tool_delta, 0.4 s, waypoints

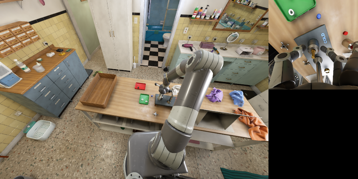R 292 807 567, 0 100 0, 63 0 78, 48, tips 0 -37 176, 30 124 157, 0 35 178, -30 125 157. Base. Camera 925, 0 77 64, 100 0 0

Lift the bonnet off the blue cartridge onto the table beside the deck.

R500500500500500497488t500507500i500500500m500493500r500500500 B500500500
